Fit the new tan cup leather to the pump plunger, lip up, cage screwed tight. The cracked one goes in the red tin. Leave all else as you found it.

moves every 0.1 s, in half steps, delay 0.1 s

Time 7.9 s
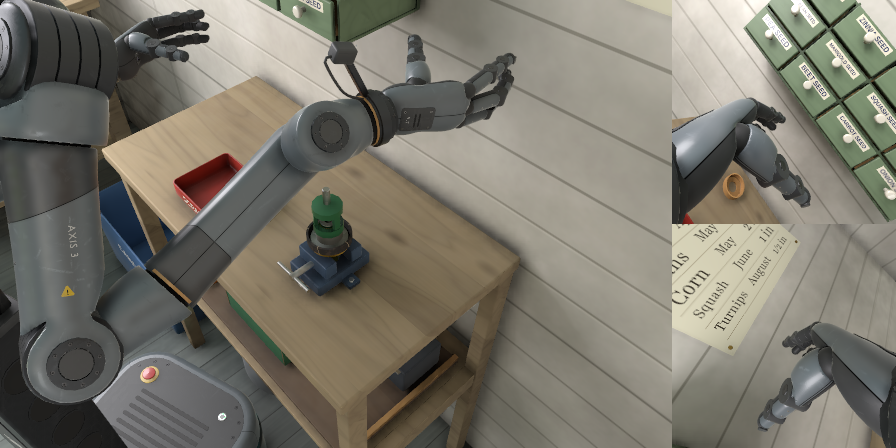C547 R537604406540495592591514461096t517487622i529606624m506607625r482607621e428635324 L436627470600498492492500400096t517513622i529394624m506393625r482393621e316643399

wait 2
R500502500e493494505 L500502500e508488487
Re487486510 Le515474476
Re482480514 Le520462468
Re480476516 Le522456464
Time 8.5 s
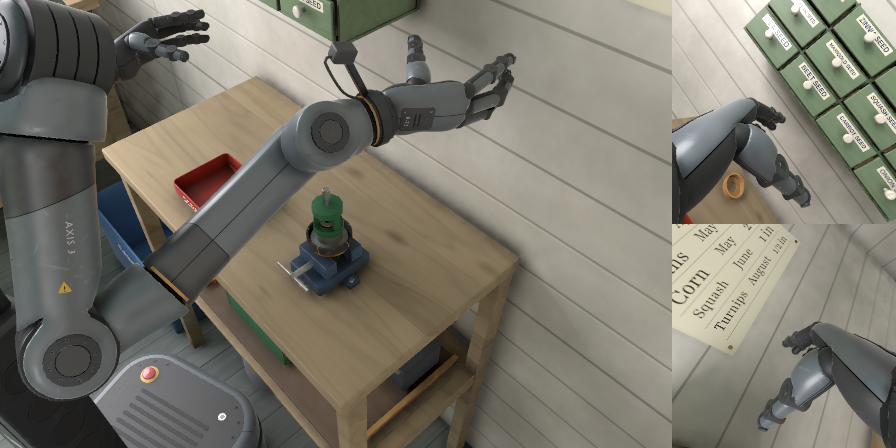C547 R538604406540495592591513461096t517487622i529606624m506607625r482607621e426632325 L436627470600498492492500400096t517513622i529394624m506393625r482393621e318639395

Re480474518 Le524452465
Re480474518 Le524452469
R500500500e484474516 L500500500e521458474
Re486478512 Le518464482
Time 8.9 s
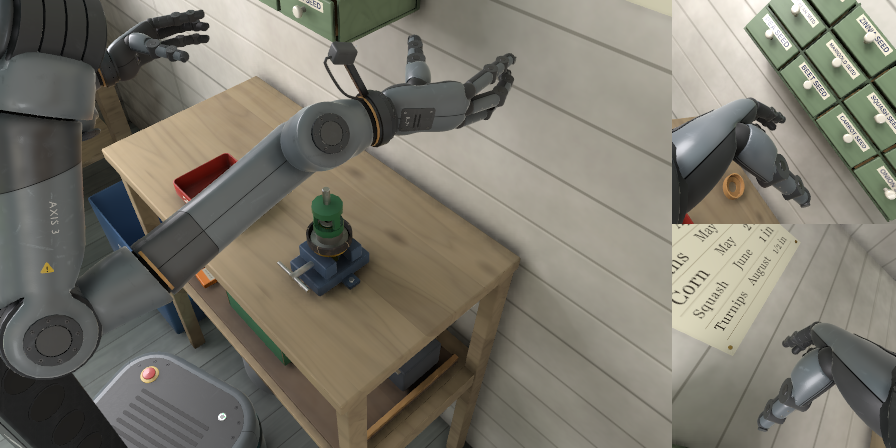C547 R537605406540495592591514461096t517487622i529606624m506607625r482607621e422627329 L436627470600498492492500400096t517513622i529394624m506393625r482393621e324629389

R500498500e491484509 L498500500e511474489
Re495492505 L498498500e505486495
Le500496498
R500500500
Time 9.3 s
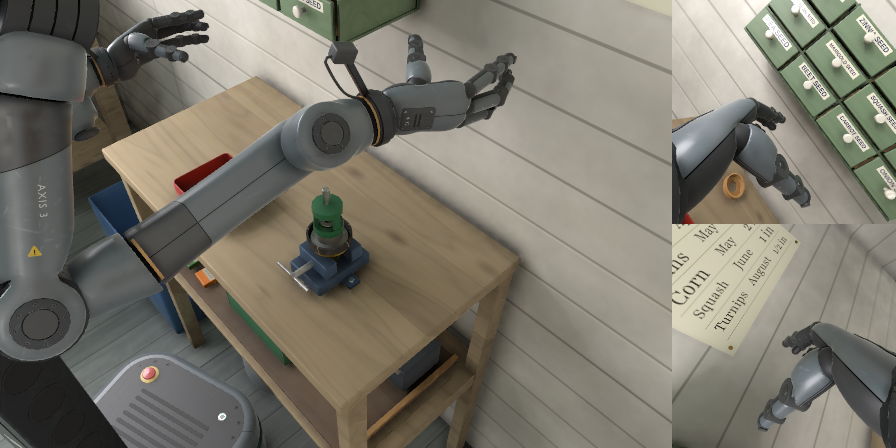C547 R537604406540495592591514461096t517487622i529606624m506607625r482607621e421625331 L436627470600498492492500400096t517513622i529394623m506393625r482393621e325625387

hold
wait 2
Le493502507
L500500500
Le493504507
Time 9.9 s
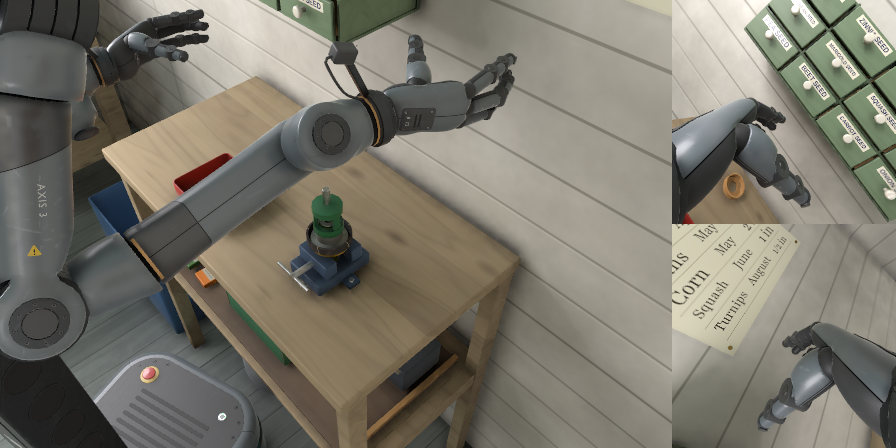C547 R538604406540495592591514461096t517487622i529606624m506607625r482607621e421624330 L436627470600498492492500400096t517513622i529394623m506393625r482393621e324625388

hold
hold
hold
B499500497
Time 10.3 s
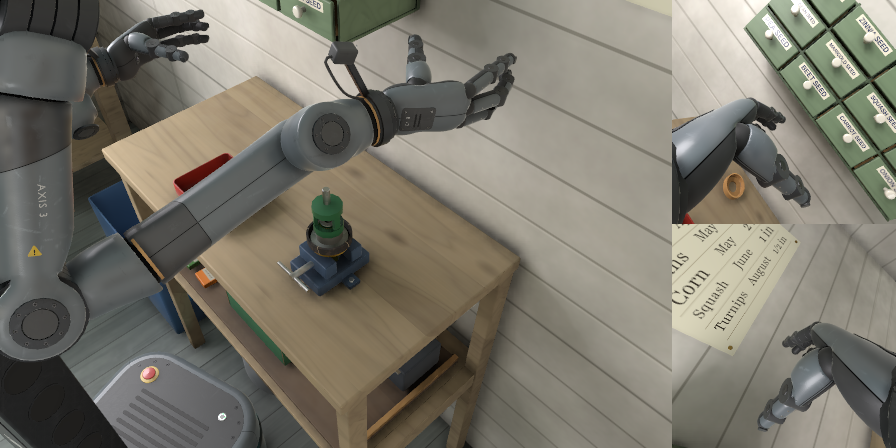C547 R538604406540495592591514461096t517487622i529606624m506607625r482607621e421625330 L436627470600498492492500400096t517513622i529394623m506393625r482393621e324626388

B498500488
B496500474
R499500496 L500498498 B493500459
L502498496 B490500447
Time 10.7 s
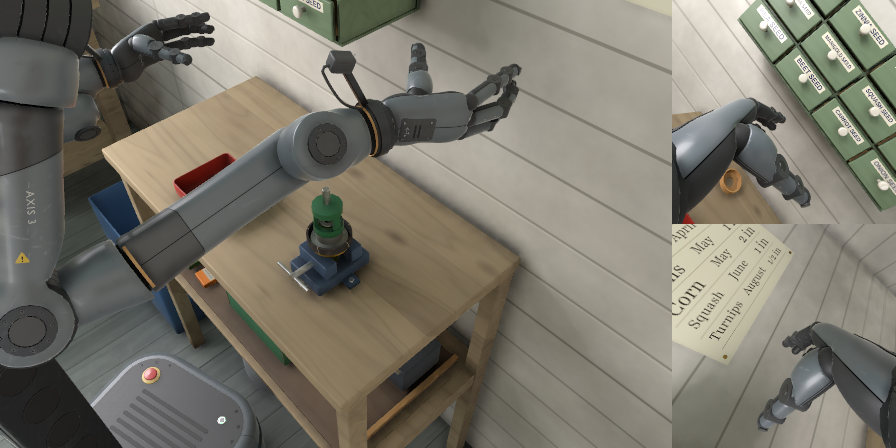C547 R538605395546495589588514455096t517487622i529606624m506607625r482607621e416625326 L441627465599498486486500401096t517513622i529394623m506393625r482393621e323626390

R499498494 B489501438
B488501431
B486501426
R500500500 B486501424
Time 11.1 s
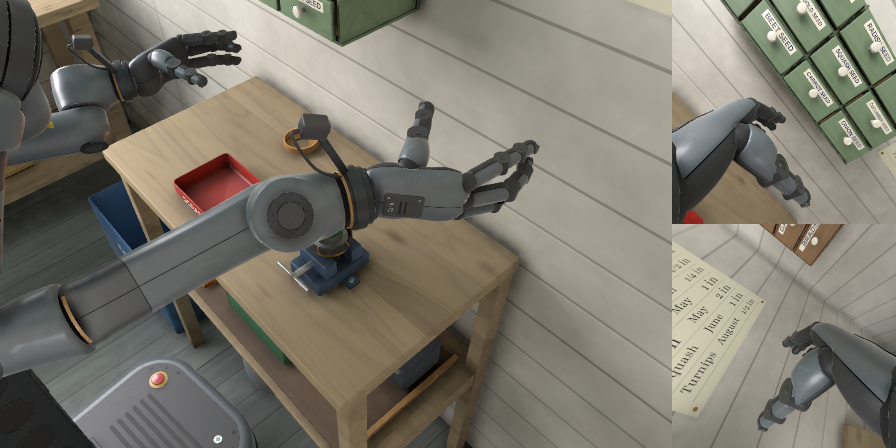C547 R534604357563495578578514439096t517487622i529606624m506607625r482607621e401624315 L453627445594498466466500406096t517513622i529394623m506393625r482393621e323626396

L498500500 B486501424
B487501427
B488501433
B489501440
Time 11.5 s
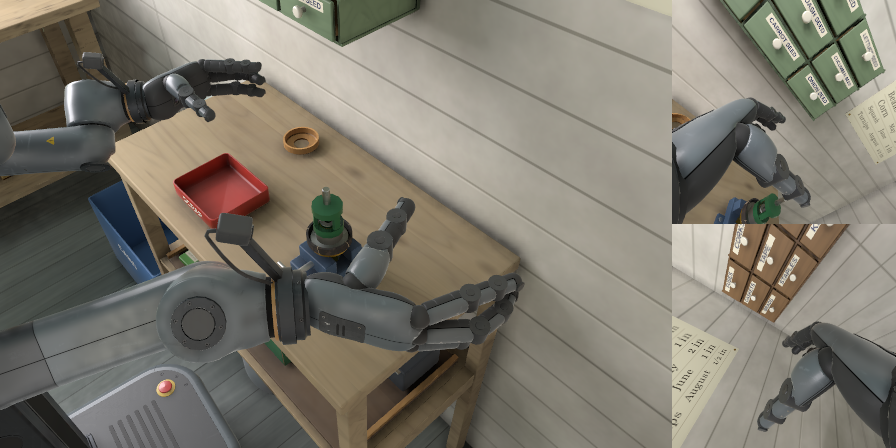C547 R520604318578495562563514423096t517487622i529606623m506607625r482607621e382624306 L461627422585498447447500415096t517513622i529394623m506393625r482393621e323626403

B490501450
R500498504 B493500462
L500500502 B496500476
R503500504 B498500489
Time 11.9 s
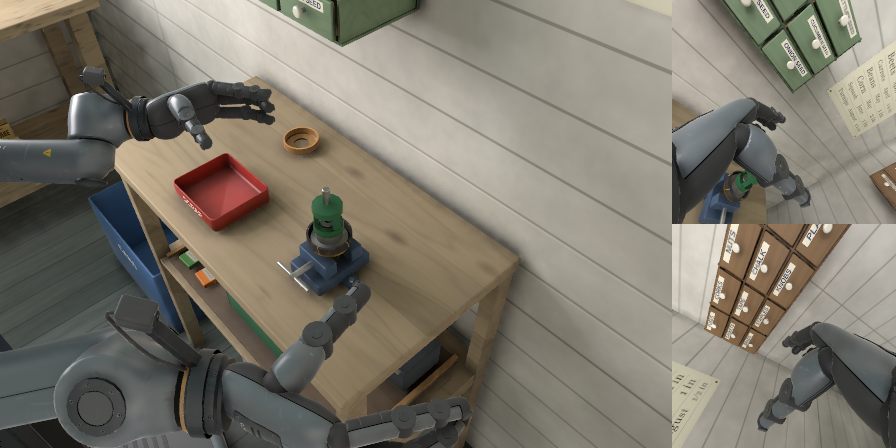C547 R509604299585495553553514416096t517487622i529606623m506607625r482607621e370624303 L463627409577498437437500423096t517513622i529394623m506393625r482393621e324626406

R505502507 L501502504
hold
hold
hold
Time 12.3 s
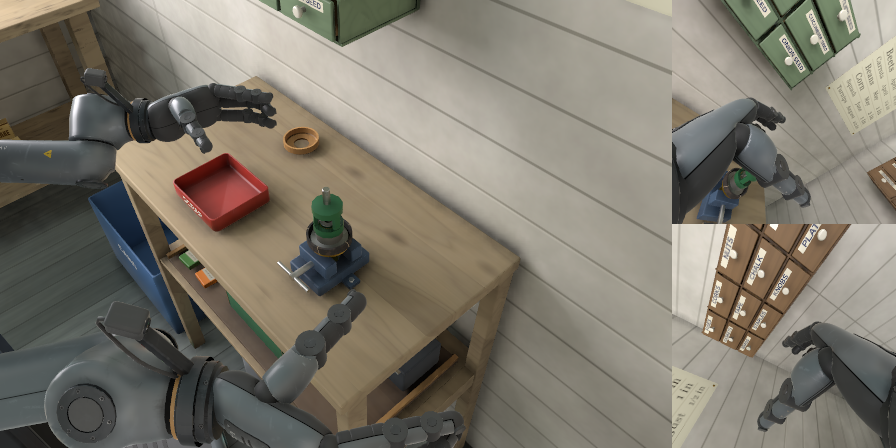C547 R509604299585495552552513416096t517487622i529606623m506607625r482607621e370625304 L463627409577498436436500423096t517513622i529394623m506393625r482393621e324626407

hold
hold
hold
hold
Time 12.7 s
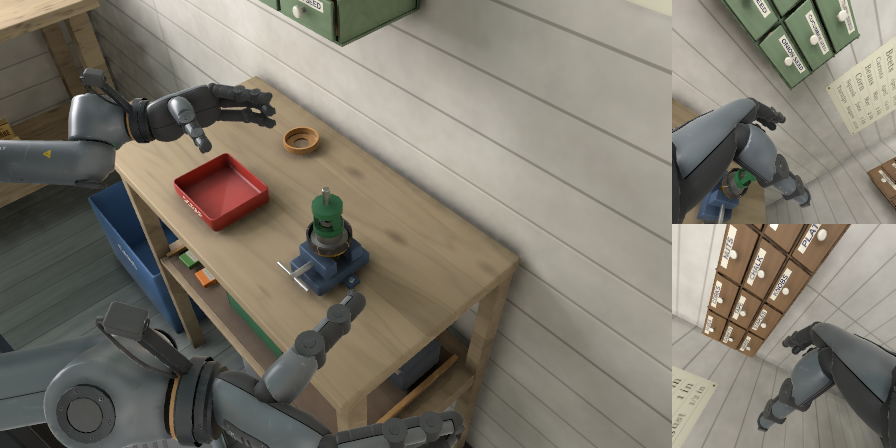C547 R509604299585495552552514416096t517487622i529606623m506607625r482607621e370625304 L463627409577498436436500423096t517513622i529394623m506393625r482393621e324626407

Rr500495501
Rr502473499
Rr505441478
Rr504441453
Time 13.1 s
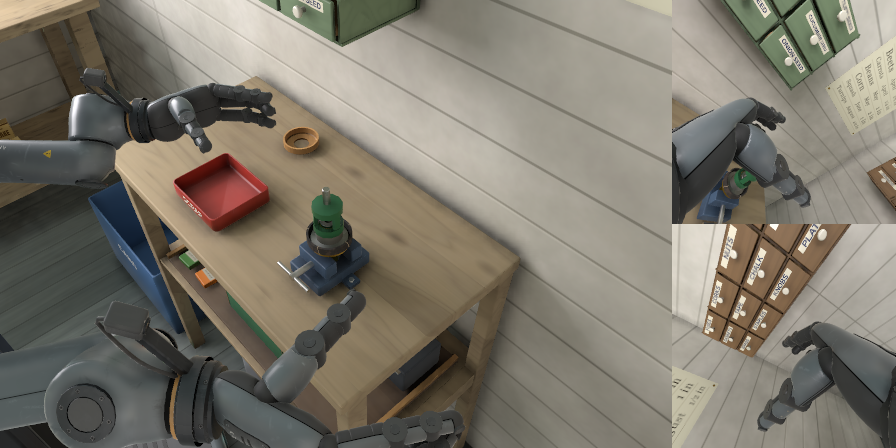C547 R509604299585495552552514416096t517487622i529606623m506607625r485576619e370625304 L463627409577498436436500423096t517513622i529394623m506393625r482393621e324626407

Rr502464448
hold
hold
hold
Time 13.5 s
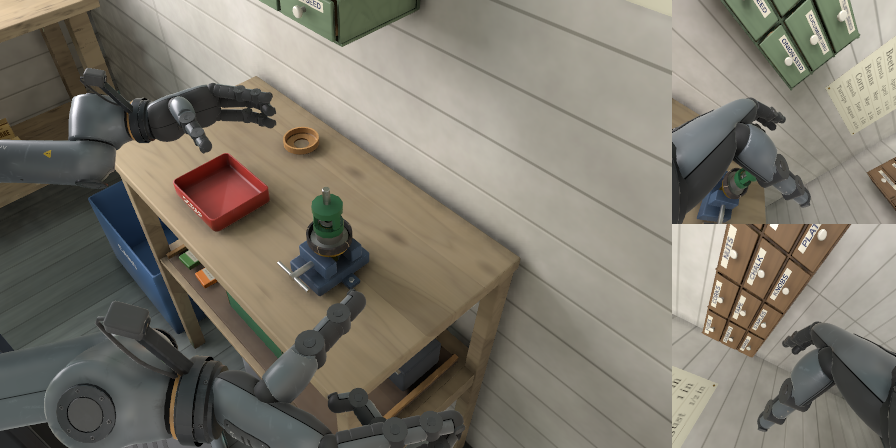C547 R509604299585495552552514416096t517487622i529606623m506607625r487540568e370625304 L463627409577498436436500423096t517513622i529394623m506393625r482393621e324626407

hold
Lr500505501
Lr502527499
Lr505559479
Lr504559453
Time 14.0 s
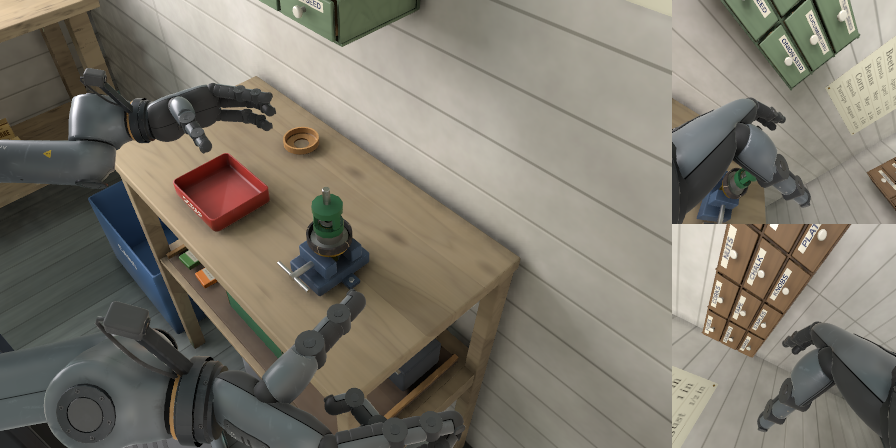C547 R509604299585495552552514416096t517487622i529606623m506607625r487540567e370625304 L463627409577498436436500423096t517513622i529394623m506393625r485423619e324626407

Lr502537449
hold
hold
Lr500500496
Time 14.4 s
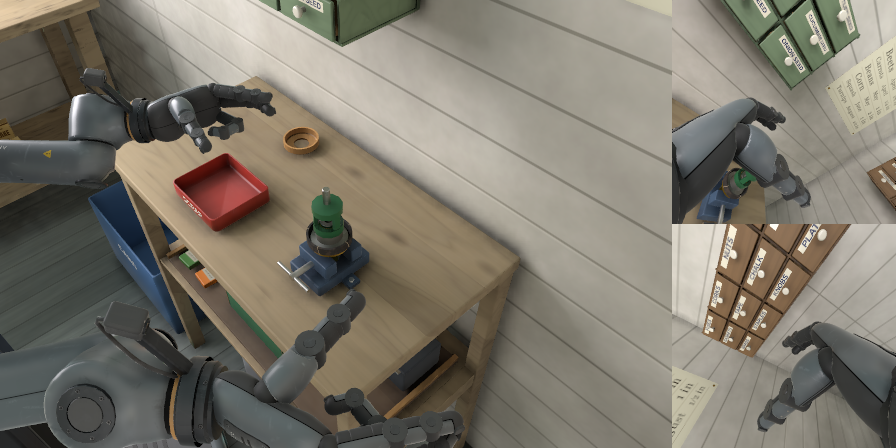C547 R509604299585495552552514416096t517487622i529606623m506607625r487540567e370625304 L463627409577498436436500423096t517513622i529394623m506393625r487460569e324626407

R500502504498500500500t500504501i500496501m500496500 L500500502502500500500t500496501i500504501m500504500
R498504514494496503500t500510502i499491501m500490500 L500502504506504501500m500505500
R497508528489492507500t500513502i499489501m500488500 L497506510512508499500t500496501i500504501m500505500
R492514545481490510500t500512501i499489500m500488500 L496510518520512498500t500496501i500503500m500501500
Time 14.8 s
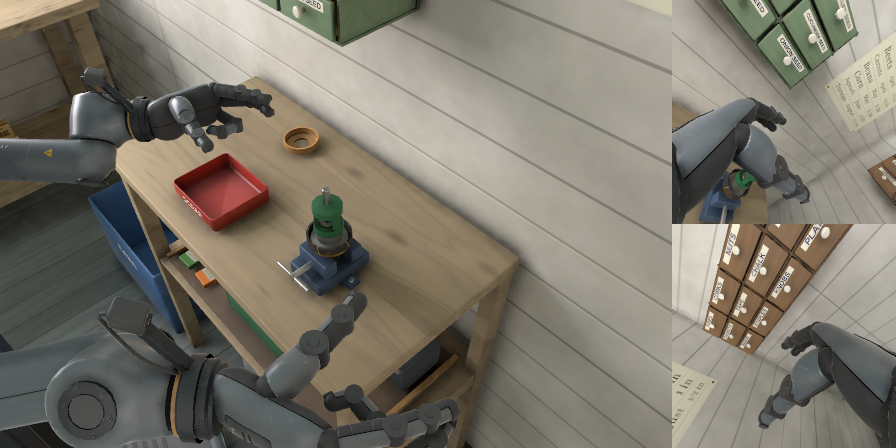C547 R509606302584499555554511417087t517495623i528597625m506598625r487540567e369623302 L463628410575501434434504425095t517509623i529398625m506398625r487460567e324627412

R490520561474486511500t500508500i500495500m500495500 L495512524526514499500t500492502i500503501m500501501r500500499
R490522569470482512500i500496500m500495500 L495514528530516500500t500497500i500501500m500501500
R491522571470482514500 L495514528532518498500t500497500i500501500
R491524569470482514500t500496499m500499500e511470443 L495514528532518498500t500495501i500503501m500503500r500500499
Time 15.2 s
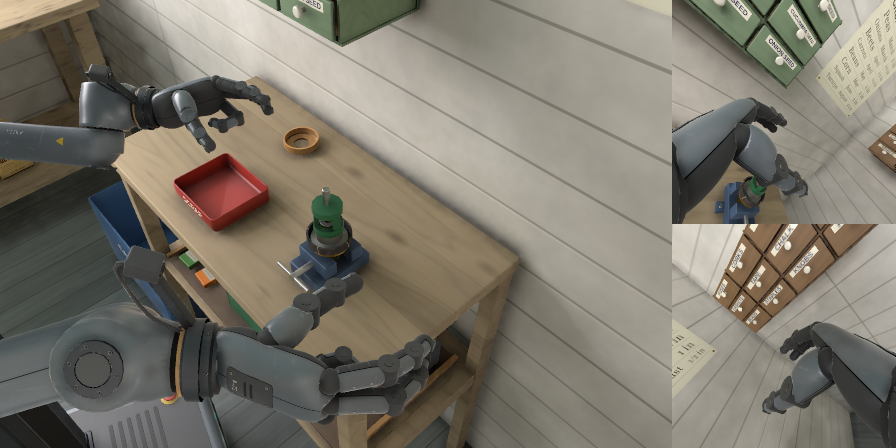C547 R507611316576519562563500422071t517504624i528591625m506591625r487540567e368619295 L461631415567516428426520436088t517504624i528401625m506399625r487460566e323630432

R491524571470482514500t500504500i500494500m500494499r500500498 L495514526532518500500t500502500i500501500m500502500r500500501
R489524571470482514500t500501500i500499500m500499500r500500499 L495514524532518500500r500500501
R491522571470482514500t500508500i500497500m500497500r500500499 L495514526532518498500i500499499
R491522573468482514500t500499499i500503500m500503500r500500501e553474442 L495514528532518498500
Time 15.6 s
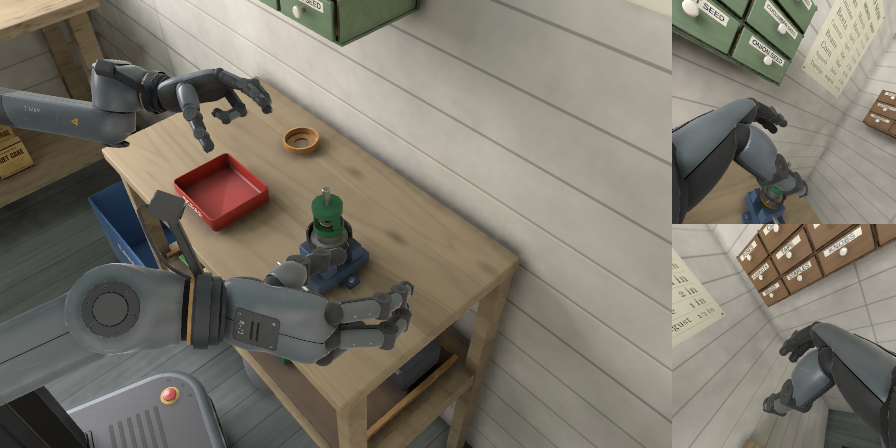C547 R504617332565540565573491432066t517505624i527588625m506588624r487540566e374614284 L460635420558533425419534453087t517505624i528402625m506401625r487460567e325627452

R491524573468482514500m500502500 L495514526532518500500
R493524574470480514500 L495514524532518500500
R493524574470480516500 L495514524532518498500
R491524573470482516500 L495514524532518498500e516472554
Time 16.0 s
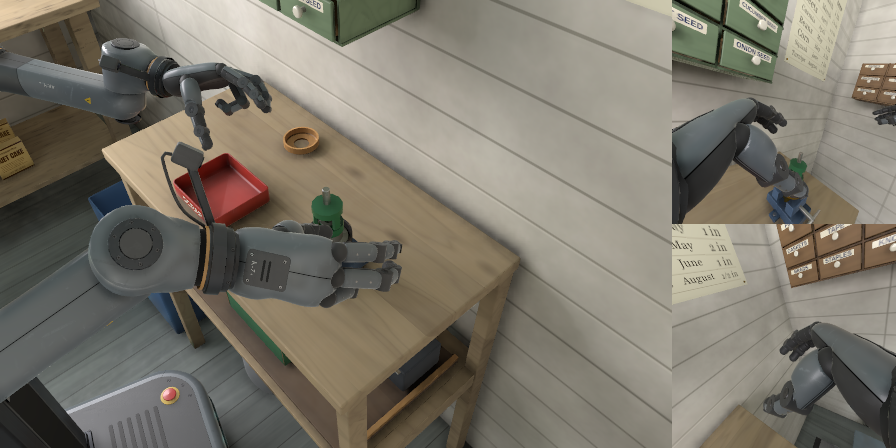C547 R502623348551561561583485446070t517504623i527590625m506590624r487540567e390611275 L458638425549551429414544473088t517505624i528401625m506401625r487460567e328621467

R491524573470482514500 L493514523532518500500e516470552
R491524573470482514500 L493514523532518500500
R491524573468482514500e605506513 L495514524532518500500
R493522574468482514500e606508525 L495516522532518500500
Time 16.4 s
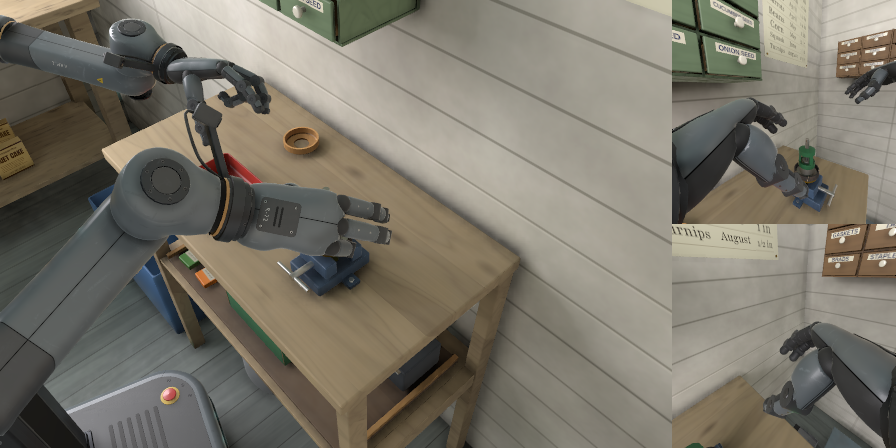C547 R499629364536579550591483461070t517504623i527590625m506590624r487540567e411612275 L457642431540567438413548496088t517505624i528401625m506401625r487460567e332614478

R493524574470482514500e600514540 L495516522532518500500
R493524576470482516500e594520554 L493514521532520498500
R491524575470482516500e589520565 L493514523532518498500
R493526576470482514500e580518574 L493514521532518500500
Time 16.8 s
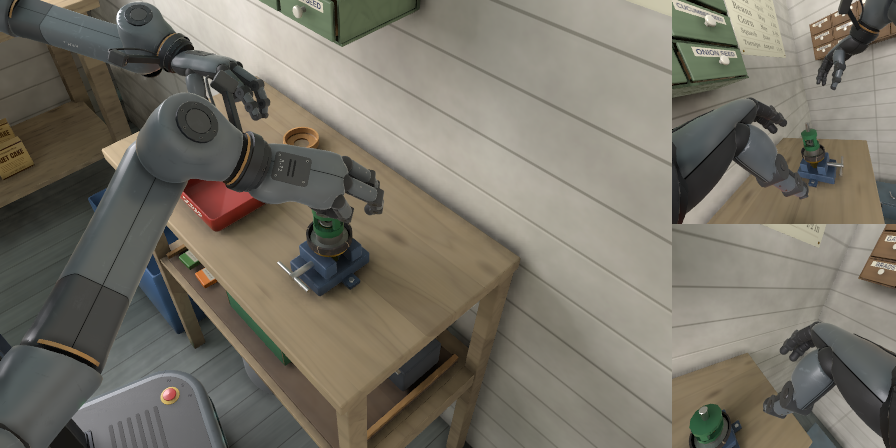C547 R497634379521592534596487477070t517504623i527590625m506590624r487540567e431616286 L455646436533581451414547520088t517505624i528401625m506401625r487460567e335608486

R493528576470482514500e573516579 L493514521532518500500
R493528576470482514500e566512585 L493516521532518500500
R491530573470482514500e558508586 L493516521532518500500
R491530571472484515500e550504585 L494516519532518500500
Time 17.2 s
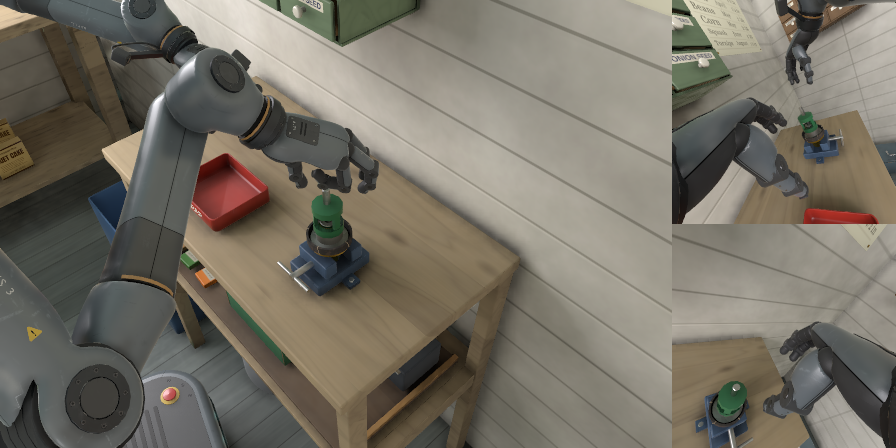C547 R495641395508599514599493492070t517504623i527590625m506590624r487540567e446618304 L454650441528591468418540542088t517505624i528401625m506401625r487460567e340600492

R492526562476486511500 L494514519532518498500
R495518544483490508500 L491514521532518498500
R497510524489494505500 L492516519532518500500
R499504510 L492516517532518500500
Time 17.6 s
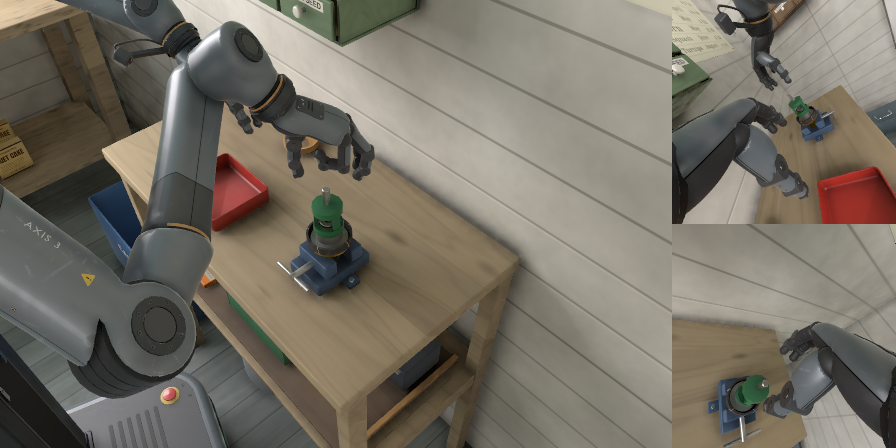C547 R493646405500600500600500501070t517504623i527590625m506590624r487540567e452618317 L452653446526596487426528561088t517505624i528401625m506401625r487460567e343594496

L494516519532518500500
R500500498 L492516519532520500500
L491516521532518500500
L494516519530516500500
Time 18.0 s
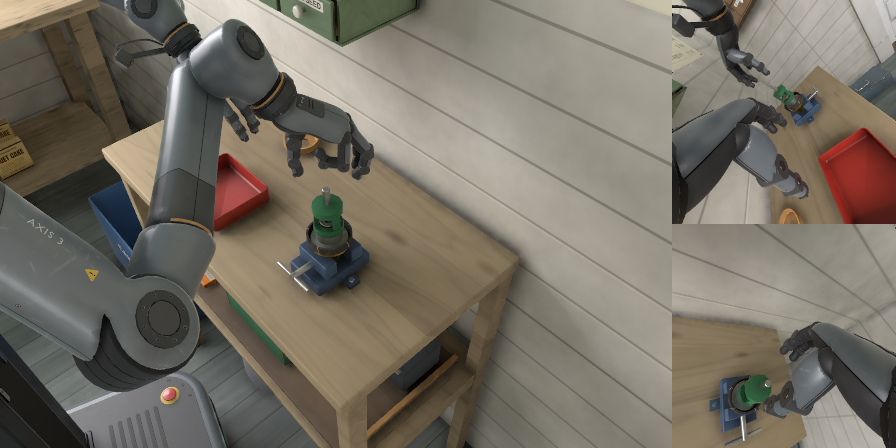C547 R493646405500600500600500501070t517504623i527590625m506590624r487540567e452618317 L451657451526596507435512575088t517505624i528401625m506401625r487460567e347590499

L494514517526514499500
L495510511518510500500
L497504506512506499500
L498502502
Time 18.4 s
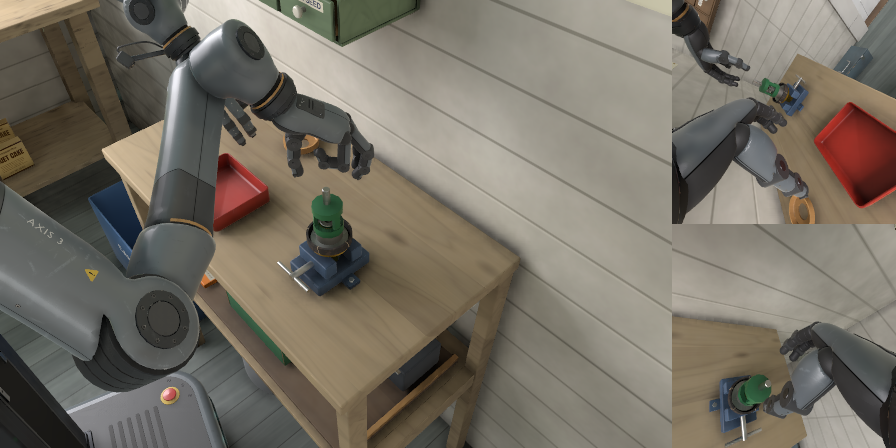C547 R493646405500600500600500501070t517504623i527590625m506590624r487540567e452618317 L450659454528594520441500581088t517505624i528401625m506401625r487460567e348588500

hold
L500500500
hold
Re511490495
Re534464486
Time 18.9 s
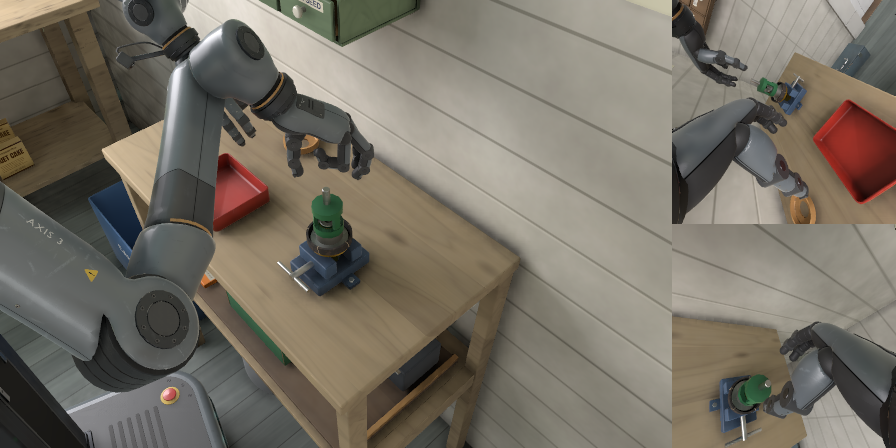C547 R493646405500600500600500501070t517504623i527590625m506590624r487540567e453618317 L450659455528594520441500581088t517505624i528401625m506401625r487460567e348588500

Re551442480
Re555432481
Re552430486
Re550428490
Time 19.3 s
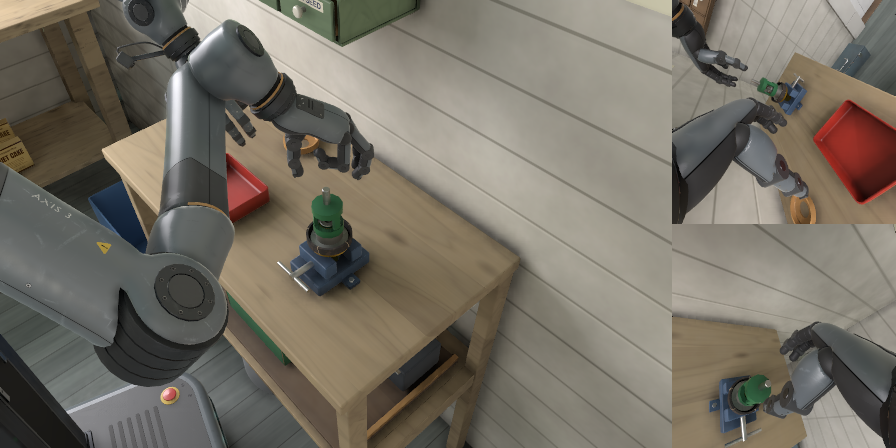C547 R494646405501600500600499501070t517504623i527590625m506590624r487540567e464604313 L450659454528594520441500581088t517505624i528401625m506401625r487460567e348588500

Re545426495
Re540424499
Re536424504
Re531424508
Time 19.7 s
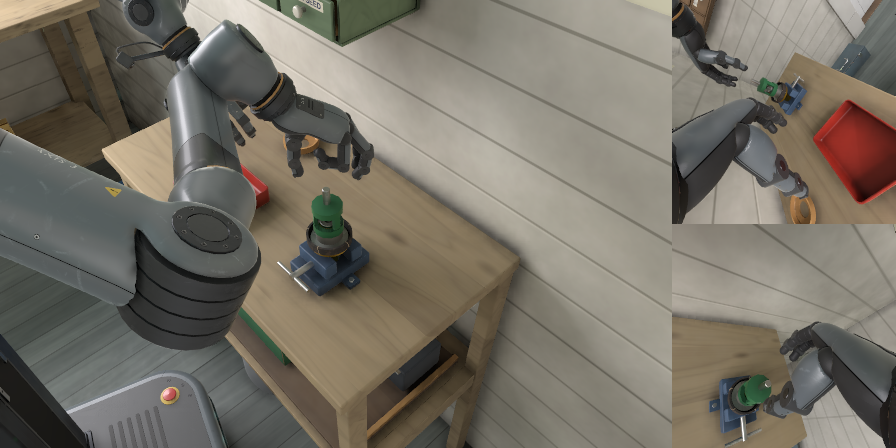C547 R493646405501600500600499501070t517504623i527590625m506590624r487540567e473588313 L450659454528594520441500581088t517505624i528401625m506401625r487460567e348588500

R500498500502500502500e527422511
Re522424515
Re519426523
Re515428522
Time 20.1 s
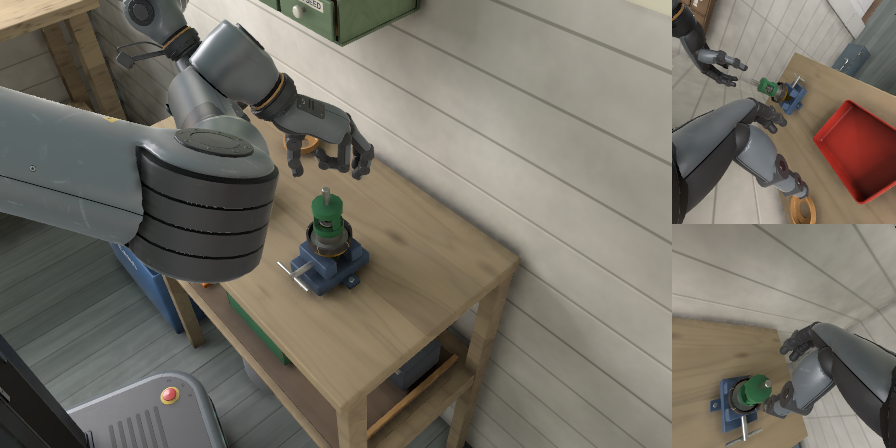C547 R493646405500600500600500501070t517504623i527590625m506590624r487540567e478572317 L450659454528594520441500581088t517505624i528401625m506401625r487460567e348588500

Re512428530
R500500500t500504500i500498500m500497500e508432531 Le502498500
R498506500500504500500t500506500i500496500m500495500e505462525
R496514500500512500500t500506500i500495500m500495500
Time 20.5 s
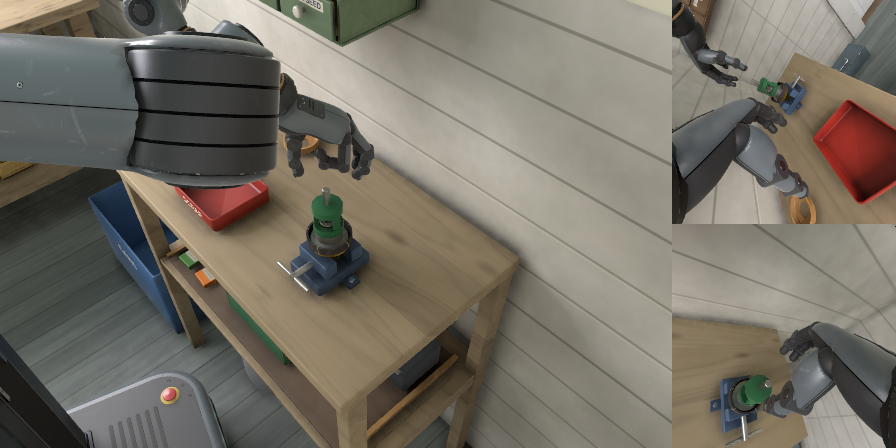C547 R493646405500600500600500500065t517507623i527588625m506588624r487540567e479559322 L450659454528594520441500581088t517505624i528401625m506401625r487460567e349588500

R496526500500522502500t500504500i500495500m500495500
R496536500498528502500i500500499m500499500
R498542500498530500500t500506500i500498500m500497500r500500499
R498546502500530498500t500501500i500498500m500499500r500499500
